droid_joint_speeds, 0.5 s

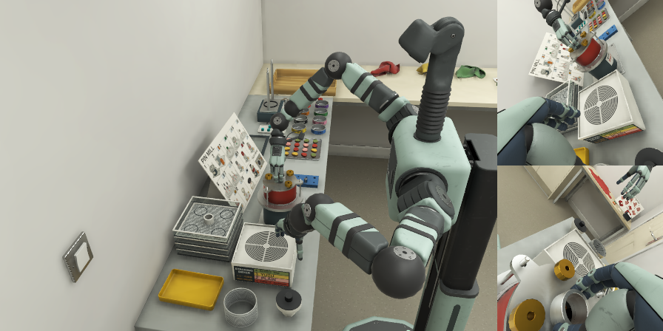R joints 127 28 2 92 -22 -43 -97, 484 -230 214, 0 0 -100, -1 100 0, 35, tips 13 15 104, 20 63 105, 5 63 105, -8 34 52. L joints 134 73 54 133 48 -12 -85, 387 201 294, 0 0 -100, -50 87 0, 81, tips 13 11 103, 18 -89 104, 3 -90 105, -11 -90 102. Torso joints 817. Base. Camera 290 1048 1118, 20 -81 -55, -98 -20 -5

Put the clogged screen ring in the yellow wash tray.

[0.27, 0.00, -0.03, 0.07, 0.02, -0.14, 0.10, 0.75, 0.002, 0.018, -0.010, -0.001, -0.009, -0.003, -0.002, -0.009, -0.003, 0.000, 0.000, -0.007, 0.00, 0.00, 0.00, 0.00, 0.00, 0.00, 0.00, 0.00, 0.000, 0.000, 0.000, 0.000, 0.000, 0.000, 0.000, 0.000, 0.000, 0.000, 0.000, 0.000, 0.000, 0.000, 0.000, 0.000]
